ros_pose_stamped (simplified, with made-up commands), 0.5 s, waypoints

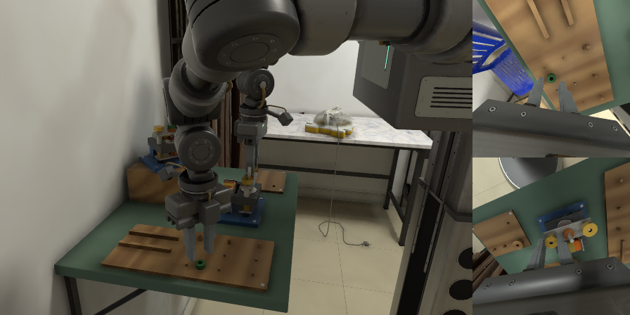R 400 1 117, 0 0 -100, 22 98 0, 23. L 481 273 48, 0 0 -100, -72 -69 0, 29. Base. Camera 365 804 435, 9 -93 -35, -99 -10 2
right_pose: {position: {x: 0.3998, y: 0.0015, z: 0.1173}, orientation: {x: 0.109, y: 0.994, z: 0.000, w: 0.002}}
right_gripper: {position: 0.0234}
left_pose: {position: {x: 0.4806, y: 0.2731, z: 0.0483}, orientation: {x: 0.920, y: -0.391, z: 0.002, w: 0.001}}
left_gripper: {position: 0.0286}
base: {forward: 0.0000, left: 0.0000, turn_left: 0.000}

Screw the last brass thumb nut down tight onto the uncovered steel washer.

right_pose: {position: {x: 0.3999, y: 0.0016, z: 0.1166}, orientation: {x: 0.640, y: 0.768, z: 0.000, w: 0.001}}
right_gripper: {position: 0.0142}
left_pose: {position: {x: 0.4805, y: 0.2727, z: 0.0484}, orientation: {x: 0.920, y: -0.391, z: 0.001, w: 0.001}}
